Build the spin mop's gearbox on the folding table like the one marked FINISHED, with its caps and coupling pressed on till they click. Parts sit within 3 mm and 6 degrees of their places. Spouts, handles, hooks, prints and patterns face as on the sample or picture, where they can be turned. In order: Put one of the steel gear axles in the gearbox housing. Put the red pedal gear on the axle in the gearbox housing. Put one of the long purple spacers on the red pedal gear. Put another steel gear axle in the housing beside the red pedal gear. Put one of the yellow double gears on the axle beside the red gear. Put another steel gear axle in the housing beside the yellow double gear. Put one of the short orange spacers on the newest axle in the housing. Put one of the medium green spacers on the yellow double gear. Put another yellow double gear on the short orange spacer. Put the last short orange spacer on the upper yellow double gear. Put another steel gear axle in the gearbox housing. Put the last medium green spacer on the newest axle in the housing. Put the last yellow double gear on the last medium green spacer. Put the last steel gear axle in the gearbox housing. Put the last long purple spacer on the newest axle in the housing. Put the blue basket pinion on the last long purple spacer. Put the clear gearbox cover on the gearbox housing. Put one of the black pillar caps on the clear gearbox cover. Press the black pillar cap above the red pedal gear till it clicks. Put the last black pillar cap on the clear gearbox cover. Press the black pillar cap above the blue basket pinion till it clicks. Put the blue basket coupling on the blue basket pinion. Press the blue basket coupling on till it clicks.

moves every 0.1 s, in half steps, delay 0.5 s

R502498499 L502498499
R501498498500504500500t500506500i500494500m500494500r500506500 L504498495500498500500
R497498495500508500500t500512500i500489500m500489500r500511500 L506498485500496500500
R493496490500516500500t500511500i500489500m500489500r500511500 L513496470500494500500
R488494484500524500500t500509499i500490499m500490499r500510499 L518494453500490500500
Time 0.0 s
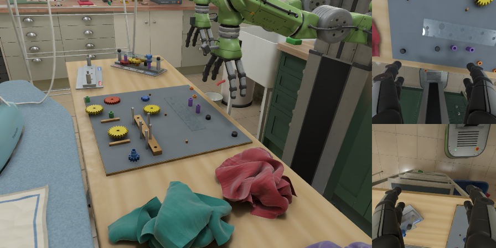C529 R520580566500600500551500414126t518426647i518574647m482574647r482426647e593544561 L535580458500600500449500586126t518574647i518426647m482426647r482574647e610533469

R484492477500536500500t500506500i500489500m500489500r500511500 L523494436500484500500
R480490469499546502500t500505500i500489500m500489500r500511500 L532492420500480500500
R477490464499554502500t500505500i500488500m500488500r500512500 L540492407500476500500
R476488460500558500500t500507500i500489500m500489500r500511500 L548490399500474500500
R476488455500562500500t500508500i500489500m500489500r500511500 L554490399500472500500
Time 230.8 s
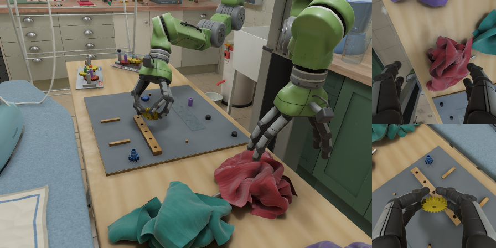C529 R479593433485581444404501527009t518485643i518510642m482533647r482467646e529557532 L560581373500600500400500491126t518574647i518426647m482426647r482574647e582537445

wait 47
R502490502
R502480502
R502468502
R501464504
R501470504
R500480502
hold
R502496502
hold
hold
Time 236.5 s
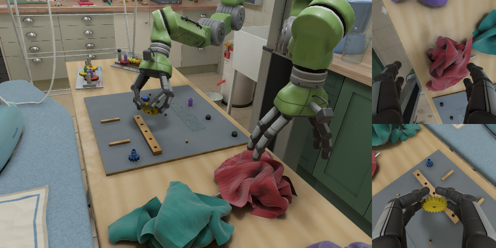C529 R479586433485581444404501527009t518485643i518510642m482533647r482467646e528554532 L560581373500600500400500491126t518574647i518426647m482426647r482574647e582537445

hold
hold
hold
hold
hold
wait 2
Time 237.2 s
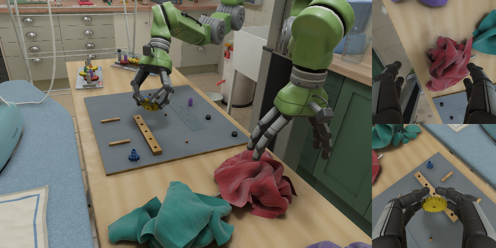C529 R479585433485581444404501527009t518485643i518510642m482533647r482467646e528554531 L560581373500600500400500491126t518574647i518426647m482426647r482574647e582537445

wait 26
R500490500
R499484496
R496482485
R494490475500498502500
R493498470
R494508477
R498512488
R500510498
hold
hold
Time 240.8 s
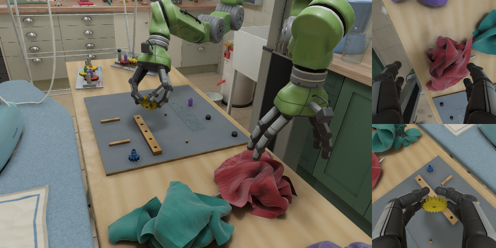C529 R478583428485581444403500526009t518485643i518510642m482533647r482467646e526551527 L560581374500600500400500491126t518574647i518426647m482426647r482574647e582537445

hold
hold
hold
hold
hold
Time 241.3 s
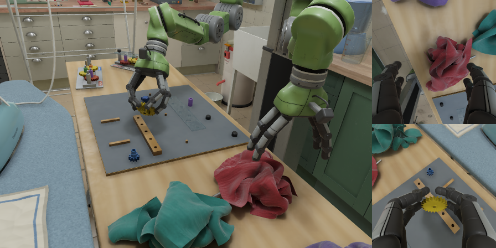C529 R477585426485581443403500526009t518485643i518510642m482533647r482467646e526551526 L560581374500600500400500491126t518574647i518426647m482426647r482574647e582537445

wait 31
R499490504
R497480508
R487472516
R479474527
R469484539
R464498543
R470512536
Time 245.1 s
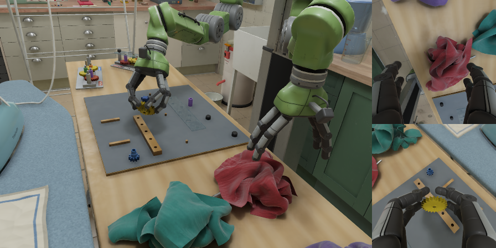C529 R477583426485581443403500526009t518485643i518510642m482533647r482467646e526550526 L560581373500600500400500491126t518574647i518426647m482426647r482574647e582537445

R482524523502502500500
R492522513
R497514508500500500500
R501506504
hold
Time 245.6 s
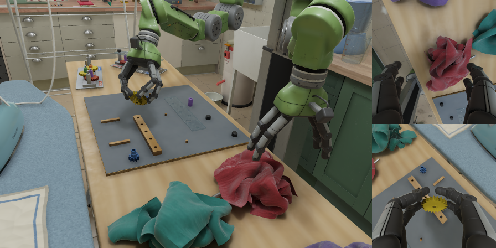C529 R469581434485581443403500526009t518485643i518510642m482533647r482467646e523550530 L560581374500600500400500491126t518574647i518426647m482426647r482574647e582537445

hold
hold
hold
hold
hold
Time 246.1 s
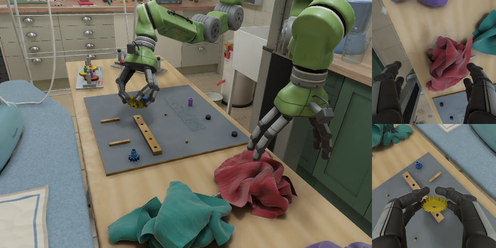C529 R468585435485581444403500526009t518485643i518510642m482533647r482467646e523552531 L560581373500600500400500491126t518574647i518426647m482426647r482574647e582537445

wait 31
R502490500
R502480498
R506470487
R513466472
R522470451
R531480434
R535490427
R532500428
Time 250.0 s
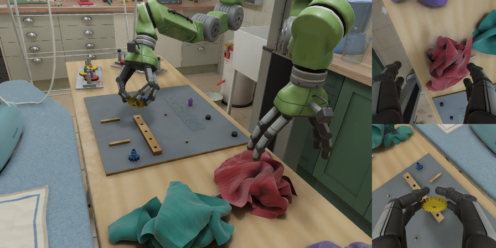C529 R468583435485581444404500526009t518485643i518510642m482533647r482467646e523550530 L560581374500600500400500491126t518574647i518426647m482426647r482574647e582537445

R528510440
R522516453
R515524470
R511526482
R505522493
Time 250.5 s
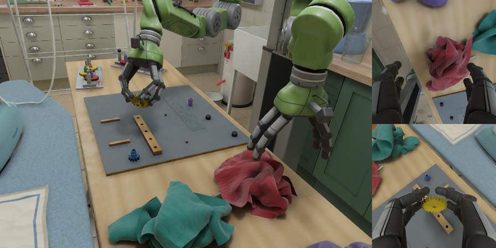C529 R475578419485582444403500526009t518485643i518510642m482533647r482467646e523543518 L560581373500600500400500491126t518574647i518426647m482426647r482574647e582538445

R502512500
R502504502
hold
hold
hold
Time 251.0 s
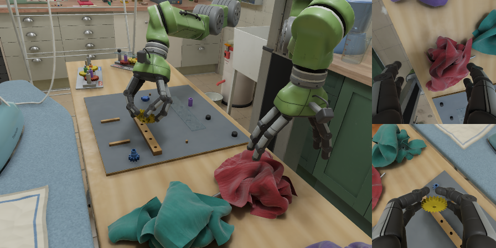C529 R479584409485582444403500526009t518485643i518510642m482533647r482467646e524541513 L560581373500600500400500491126t518574647i518426647m482426647r482574647e582537445

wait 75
R499494508502502500500
R495492515
R489492527504506499500
R484494538509508497500
R478494549513510496500
R472498560513512494500
